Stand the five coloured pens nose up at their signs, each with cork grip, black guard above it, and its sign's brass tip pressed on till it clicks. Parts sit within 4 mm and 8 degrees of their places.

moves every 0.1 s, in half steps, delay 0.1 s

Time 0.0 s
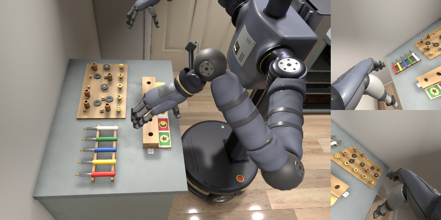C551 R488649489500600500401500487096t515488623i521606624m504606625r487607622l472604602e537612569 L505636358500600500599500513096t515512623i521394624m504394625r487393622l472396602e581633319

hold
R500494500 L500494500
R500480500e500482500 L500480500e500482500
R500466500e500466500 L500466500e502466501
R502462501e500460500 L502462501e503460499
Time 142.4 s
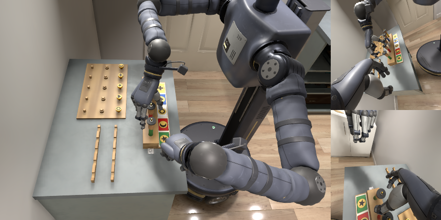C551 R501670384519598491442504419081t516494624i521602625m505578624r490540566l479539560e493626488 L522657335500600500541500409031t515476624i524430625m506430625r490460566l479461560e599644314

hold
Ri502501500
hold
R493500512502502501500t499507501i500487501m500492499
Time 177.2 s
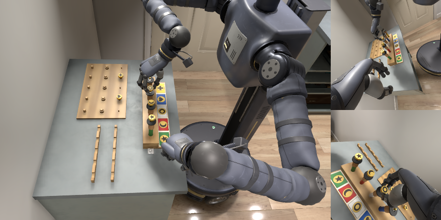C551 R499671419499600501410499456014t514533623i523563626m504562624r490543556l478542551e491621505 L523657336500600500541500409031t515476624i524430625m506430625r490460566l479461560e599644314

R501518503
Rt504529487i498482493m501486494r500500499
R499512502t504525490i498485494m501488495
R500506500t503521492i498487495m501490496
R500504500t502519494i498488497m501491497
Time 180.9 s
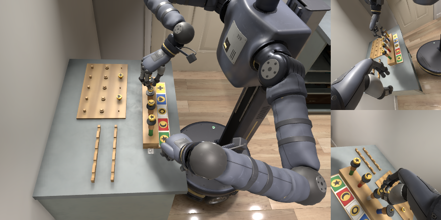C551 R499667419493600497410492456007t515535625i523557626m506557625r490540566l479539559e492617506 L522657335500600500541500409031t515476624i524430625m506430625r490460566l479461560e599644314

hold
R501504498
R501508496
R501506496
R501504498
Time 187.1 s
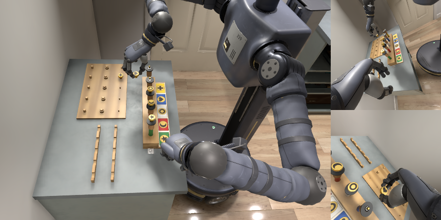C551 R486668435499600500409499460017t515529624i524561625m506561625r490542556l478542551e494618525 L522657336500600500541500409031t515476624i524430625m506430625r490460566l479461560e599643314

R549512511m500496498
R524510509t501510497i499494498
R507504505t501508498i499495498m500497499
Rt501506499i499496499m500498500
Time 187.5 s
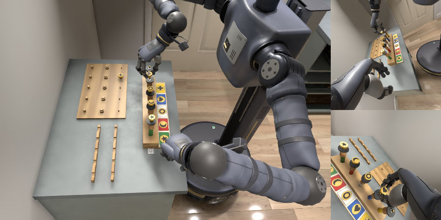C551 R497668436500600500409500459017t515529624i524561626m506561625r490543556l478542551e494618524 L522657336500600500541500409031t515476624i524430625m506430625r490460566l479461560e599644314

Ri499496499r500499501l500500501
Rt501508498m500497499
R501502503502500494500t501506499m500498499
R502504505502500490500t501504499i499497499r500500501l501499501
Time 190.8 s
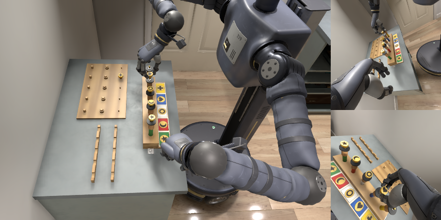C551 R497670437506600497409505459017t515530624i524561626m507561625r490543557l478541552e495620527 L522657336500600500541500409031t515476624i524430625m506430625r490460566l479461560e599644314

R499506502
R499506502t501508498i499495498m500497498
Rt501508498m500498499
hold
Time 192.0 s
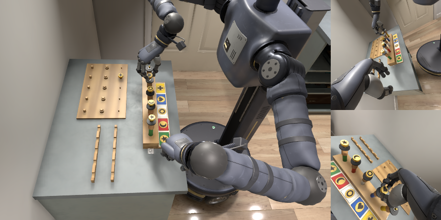C551 R497672437506600496409504459014t516531624i525561625m505560624r490543557l478541552e495622527 L523657336500600500541500409031t515476624i524430625m506430625r490460566l479461560e599644314

hold
hold
hold
R499510502t502531487i497482493m498488495l500501500
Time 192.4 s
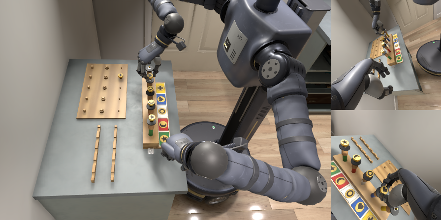C551 R497672437506600496409504459015t517530624i524561625m507559624r490543556l478541551e495622527 L523657336500600500541500409031t515476624i524430625m506430625r490460566l479461560e599644314

R500504500t501527490i497484494m498490496
R500504500t500523492i497486495m499492497
Rt500520494i496488496m500493498
Rt500518494
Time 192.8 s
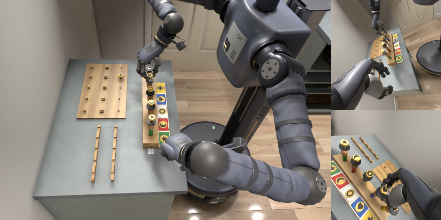C551 R497672437506600497409504459015t516530624i525561625m506560624r490543556l478542551e495622527 L522657336500600500541500409031t515476624i524430625m506430625r490460566l479461560e599644314

Rt500517495i497489497m500494498
Rt500516495
Rt500508498i499494498m500497499
Rt500501500i500500499m500499500
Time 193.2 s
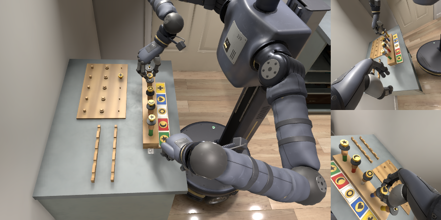C551 R497672437506600497409504459016t516530624i524561626m506560625r490543556l478542551e495622527 L523657336500600500541500409031t515476624i524430625m506430625r490460566l479461560e599644314

Rt500499500i500502500m500502500
Rt500498500i500503500m500503500
Rt500497500i500504500m500504500
Rt500494500i500507500m500507500r500499502l500499501
Rt500497500r500500504l501497503
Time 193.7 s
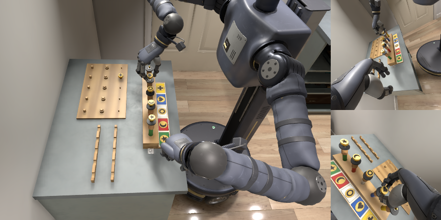C551 R497672437506600497409505459022t516527624i524564626m506563625r490543556l478542551e495622527 L522657336500600500541500409031t515476624i524430625m506430625r490460566l479461560e599644314

Rm500505500r500499505l500499504
Rt499500500i500501500r500499503l500499503
Rr500497504l501499505
R502494501500500504500r500498504e499488497
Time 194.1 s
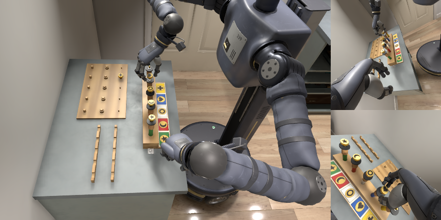C551 R497672437506600497409505459032t516523624i524570626m506570625r490542561l478540554e495622527 L522657336500600500541500409031t515476624i524430625m506430625r490460566l479461560e599644314

R504484500500502511500r500499504l501500504
R507476498500502517500l500500502
R506474500499500519500t500501500
R504480500499500514500r500500501
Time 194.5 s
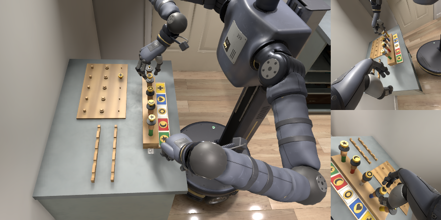C551 R498669437499600497409498459032t515523624i524570626m506570625r490540565l479539559e494619525 L522657336500600500541500409031t515476624i524430625m506430625r490460566l479461560e599643314

R502490501
hold
hold
hold
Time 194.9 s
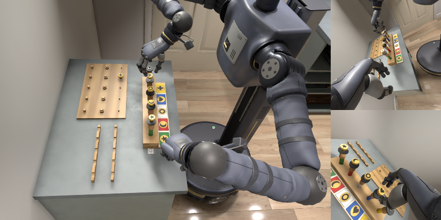C551 R498666437492600496409492459031t515524624i524570626m506570625r490540566l479539560e494618524 L522657336500600500541500409031t515476624i524430625m506430625r490460566l479461560e599643314

Rt500509500i500490500m500492501
Rt500512500i500487500m500489501
Rt500511500i500493500m500488500
Rt500505500i500494499m500493499
Rt500501499m500498499
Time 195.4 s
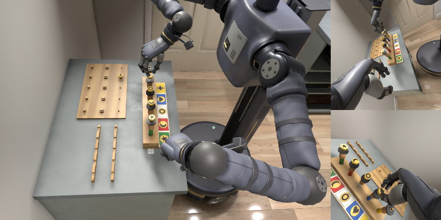C551 R498666437493600497409492459010t515534625i524560626m506560626r490540566l479539560e494618524 L522657336500600500541500409031t515476624i524430625m506430625r490460566l479461560e599643314

Rt501505498i499494499m500497499r500500499l500500499
Rt500502500i499499500m500499500r500501500l501500500
Rt500506499i499498499m500497499r500500498l500500499
Rt501509497i499497498m500496498r500500497l501500497
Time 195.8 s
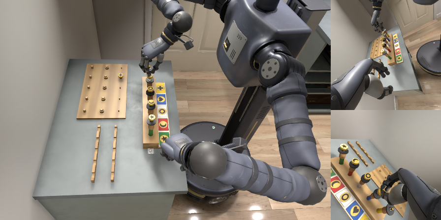C551 R498666437493600497409492459002t516538623i523555625m506556625r490540566l479539559e494618524 L522657336500600500541500409031t515476624i524430625m506430625r490460566l479461560e599643314

Rt500498501i501502501m500501501r500500501l500500501
Ri501503501
R500504500m500503501r500500502l500500502
R498508499500498500500
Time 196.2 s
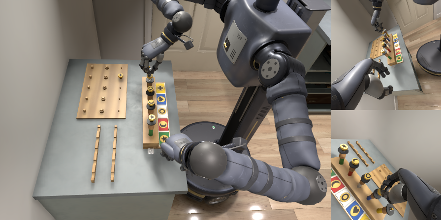C551 R498666437493600497409492459002t515539624i524556625m506555625r490540566l479539559e494618524 L522657336500600500541500409031t515476624i524430625m506430625r490460566l479461560e599643314

R498510499
R499508502
R501508503
R501514503t500499500
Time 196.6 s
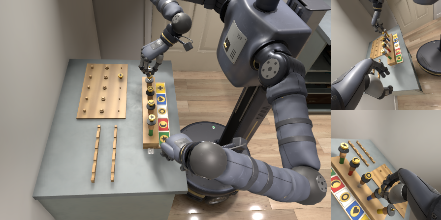C551 R498668437492600496409492459004t515537625i524557625m506556625r490540566l479539560e494619524 L522657336500600500541500409031t515476624i524430625m506430625r490460566l479461560e599643314

R501518503m500501501
R503522503
R500526504i500500501
R500530504
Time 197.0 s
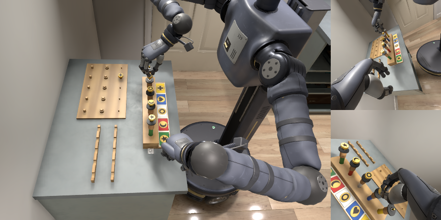C551 R498668437491600496409490459004t515537624i524557625m506556625r490540566l479539560e494619525 L523657336500600500541500409031t515476624i524430625m506430625r490460566l479461560e599643314

R500532504
R501528503t500498500m500501501
R501530503
hold
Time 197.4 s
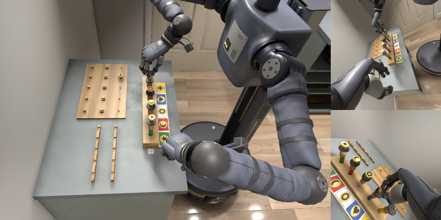C551 R498669437491600495409490459004t515538624i524557626m506557625r490540566l479539560e494620525 L523657336500600499541500409031t515476624i524430625m506430625r490460566l479461560e599643314

Rt500497501i500499499m500501502
Rt500498501i500497499m500501501
Rr500500499l500500499
R499522502t500497501i500499500m500503501
R498508499t500491501i500506500m500508501
R496498499t500484501i500514500m500514501r500500501e500488494
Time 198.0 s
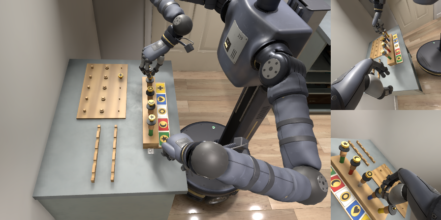C551 R499670437491600496409490459004t515538623i524557626m506557624r490540565l479539559e494620525 L523657336500600500541500409031t515476624i524430625m506430625r490460566l479461560e599644314

R498488499t500482501i501516500m500515501l500500501
R493482506t500485500i499511499m500510500
R483478517501500498500t500494500
R464484533t500499500i499502500m500501500
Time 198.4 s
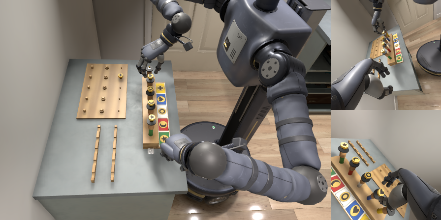C551 R497667437493600497409492459037t515521624i524572625m506573625r490540566l478539560e494618525 L522657335500600500541500409031t515476624i524430625m506430625r490460566l479461560e599643314

R444494551501500496500
R431508561501500496500
R429522562501500496500
R434538558501500496500
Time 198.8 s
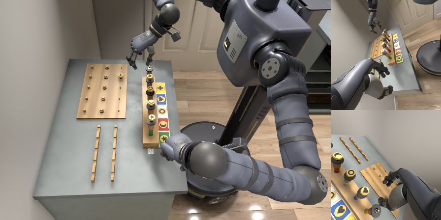C551 R486666447495600498409495459040t515520624i523574625m506574625r490540566l478539560e500618539 L522657335500600500541500409031t515476624i524430625m506430625r490460566l479461560e599643314

R441552552503502497500
R448564546
R451570543501500498500e520522527
R454574540501500496500
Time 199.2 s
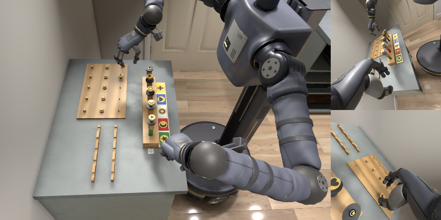C551 R473677459498600500409498459039t515520624i523574625m506574625r490540566l478539560e506624550 L522657335500600500541500409031t515476624i524430625m506430625r490460566l479461560e599643314

R458576537
R468572526
R483562515
R493540506500500500500
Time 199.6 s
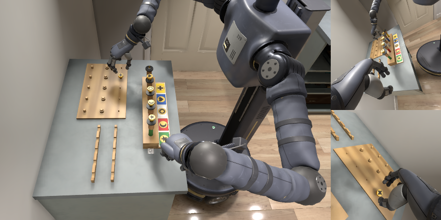C551 R464694467500600500409500459039t515520624i523574625m506574625r490540566l478539560e509630554 L522657336500600500541500409031t515476624i524430625m506430625r490460566l479461560e599644314

R499516502
hold
hold
hold
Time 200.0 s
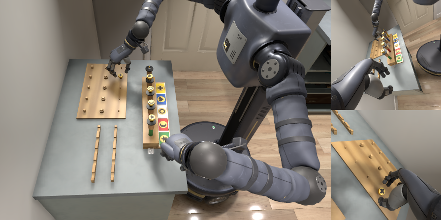C551 R463699468500600500409500459039t515520624i523574625m506574625r490540566l478539560e509632554 L522657335500600500541500409031t515476624i524430625m506430625r490460566l479461560e599644314

R500514500t500508500i500491500m500492500
R500524500t500502500i500498500m500499500
R500518500t501508499i500497499m500497499r500500499l501500499
R500506500t500504500i500494500m500495500r499500500l501500500
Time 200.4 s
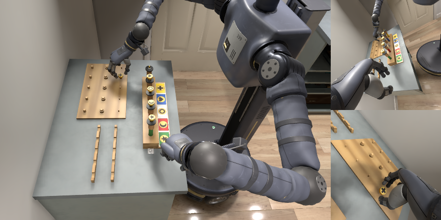C551 R463701468500600500409500459030t515524624i524569626m506569625r490540566l478539560e509633553 L522657336500600500541500409031t515476624i524430625m506430625r490460566l479461560e599644314

Rt500503500i500495500m500496500
Rt500502500i500496500m500496500
Rt500503500i500497500m500496500
Ri500497500r501500500
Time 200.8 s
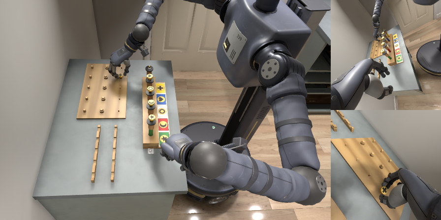C551 R463702468500600500409500459023t515528624i524565625m506566625r489540566l479539560e509634553 L522657336500600500541500409031t515476624i524430625m506430625r490460566l479461560e599644314

Rt500501500i500499500m500500501
Rt500505499i500498499m500499499r500500499l500500499
Rt501512497i499495498m500496498r500500497l500500497
R500496500t501516495i499492498m500493497l501500497
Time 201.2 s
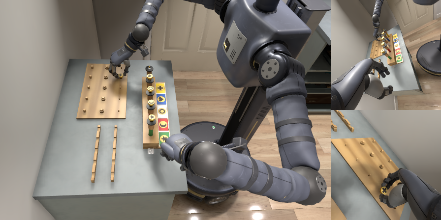C551 R463702468500600500409500459020t515529624i524564625m506564625r490540566l479539560e509634553 L522657336500600500541500409031t515476624i524430625m506430625r490460566l479461560e599644314

R500476500t501514496r500500497
R504452500t501514495i499491497m500492497r500500497l501501497e500470506
R516428493
R528412487r500500497l500500498
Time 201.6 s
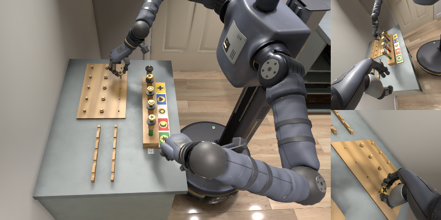C551 R463697468500600500409500459016t515532624i524563625m506563625r490540562l479539556e509631554 L522657336500600500541500409031t515476624i524430625m506430625r490460566l479461560e599644314

R543412483t502515496i498492498r500500497l500500498
R556418479
R561422476
R564428473r500501498l500501498e489460485
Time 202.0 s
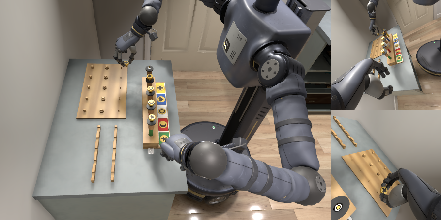C551 R472678464499600500409500459016t515531624i524562625m507562625r490540559l479540553e509623554 L522657336500600500541500409031t515476624i524430625m506430625r490460566l479461560e599644314

R574450469
R582472465
R569496471r499501499l500501499
R551512479
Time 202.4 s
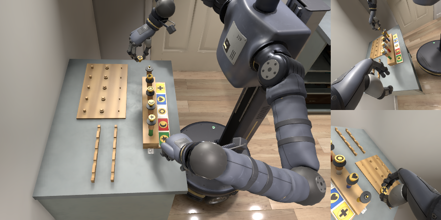C551 R489667458499600500409500459016t515531624i523562625m507562625r491541557l479541551e505617549 L522657336500600500541500409031t515476624i524430625m506430625r490460566l479461560e599644314

R528510489
R508504497m499493498r500502499
hold
R500500500
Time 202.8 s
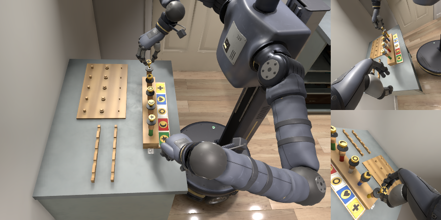C551 R496668455500600500409500459016t515531624i523562625m506562625r490542556l478541551e502618545 L522657335500600500541500409031t515476624i524430625m506430625r490460566l479461560e599644314

hold
R503500499498500499500t502514496m500494498
R507502498t502513496i499492498
R507502498498500499500m500495498
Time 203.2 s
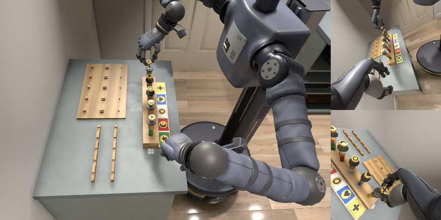C551 R496668454500600500409500459016t515531624i523562625m506562625r490543556l478541551e502618545 L522657335500600500541500409031t515476624i524430625m506430625r490460566l479461560e599644314

R503502499t501512497i499493498
R500504500t501511497
R500508500
R500508500t501510497i499494498m500496498
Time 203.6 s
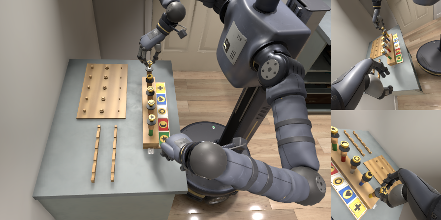C551 R497669454500600499409500459017t516531624i524562626m506562625r490543556l478541551e502619545 L522657336500600500541500409031t515476624i524430625m506430625r490460566l479461560e599644314

R500506500
Rm500497499
Rt501513496i499493498m500495498
Rt501515495i499492497m500494498
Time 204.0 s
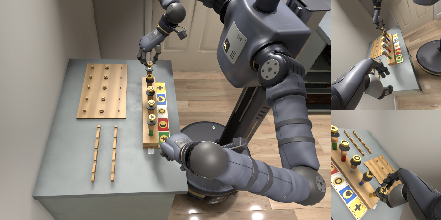C551 R497670454500600499409500459017t516531624i524562625m506562625r490543556l478541551e502619545 L523657336500600500541500409031t515476624i524430625m506430625r490460566l479461560e599644314

hold
Rt502519494i498490497m500492497
R501508503500498500500t503530488i497484494m500487494r500500501l500500501
R501510503500496500500t504533485i497482493m500485493
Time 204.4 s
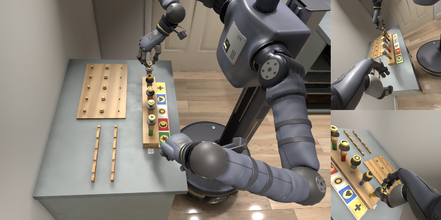C551 R497670454500600499409500459016t515531624i524562625m506562625r490543556l478541551e502619545 L522657336500600500541500409031t515476624i524430625m506430625r490460566l479461560e599644314

R501514503500496500500i497481493m499484493
R501518503t504533485r500500499
R499518502501498498500l500500499
R499520504
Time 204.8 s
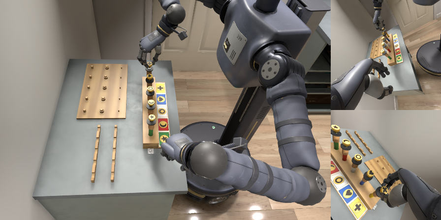C551 R497671454499600498410499457015t516533623i523562625m505562625r490543557l478541551e503620545 L523657336500600500541500409031t515476624i524430625m506430625r490460566l479461560e599644314

R500520504501500498500
hold
hold
hold
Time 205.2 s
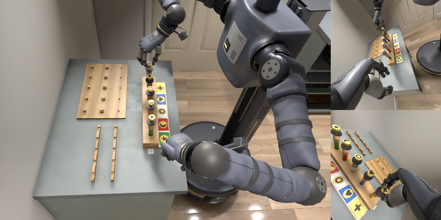C551 R497671454499600498410498456014t516533623i523562625m505562625r490543556l478541551e503621546 L523657336500600500541500409031t515476624i524430625m506430625r490460566l479461560e599644314

R499510502t503527489i498485495m500486494
R500504500t502523491i499487495m501488495
R500504500t502520493i499488496m501490496
Rt501518494i498490497m500491497
Rt501516495i498491497m500492497
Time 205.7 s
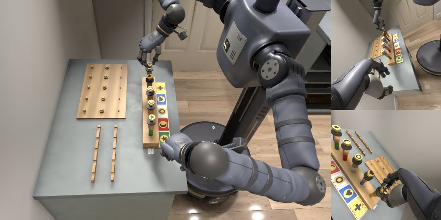C551 R497671454500600499410499456015t516532624i525562625m506562625r490543556l478541551e503620546 L522657336500600500541500409031t515476624i524430625m506430625r490460566l479461560e599644314

Rt501516495
Rt501515495i498492497m500493497
Rt501512496i499494498m500495498
Rt500505499i500498500m500498500
Rt500499500i500501500m500501500
Rt500498500i500502500m500502500
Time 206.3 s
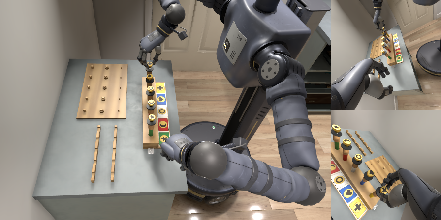C551 R497671454500600499410499456017t516531624i524563625m506563625r490543556l478541551e503620546 L523657336500600500541500409031t515476624i524430625m506430625r490460566l479461560e599644314

Rt500497500i500503500m500503500
Rt500496500i500504500m500504500
Rt500495500i500505500m500505500r500499502l500499501
Rr500498506l501498505
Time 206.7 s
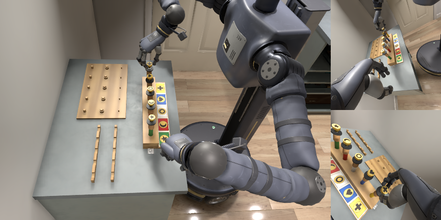C551 R497672454500600499410500456025t516527624i524567625m506567625r490543556l478541551e503621546 L522657336500600500541500409031t515476624i524430625m506430625r490460566l479461560e599644314

Rr500499504l501499504
Rr500499507l501499506
Ri499500500
R500490500499500504500r500499505l501499504e501486498
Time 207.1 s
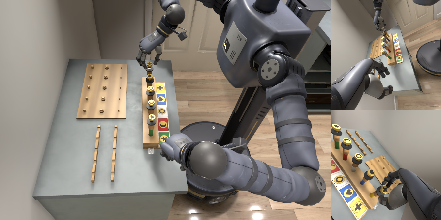C551 R497672454500600499410500456031t516524624i524570625m506570625r490541563l478539557e503621546 L522657336500600500541500409031t515476624i524430625m506430625r490460566l479461560e599644314

R502480501497500507500l500500502e502484501
R502478501496500509500t499500500l500500501
R504480501496500509500
R502486501
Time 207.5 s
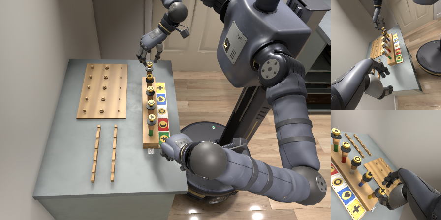C551 R497668454495600497410494456031t515524624i523570625m506570625r490540566l478539559e503618546 L522657335500600500541500409031t515476624i524430625m506430625r490460566l479461560e599644314

hold
hold
Rt500502500i500497500m500497500
Rt500510500i500488500m500489500
Rt500511500i500488500m500489500
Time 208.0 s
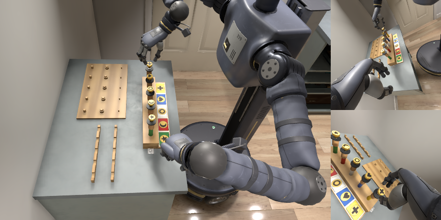C551 R497667454493600496410492457030t515524624i523569625m506569625r490540566l478539559e503618546 L522657336500600500541500409031t515476624i524430625m506430625r490460566l479461560e599644314

Rt500510500i500494499m500495500
Rt500502500i500496499m500496500
Rt500502500i500498500
Rt501500500i500499500m500499500
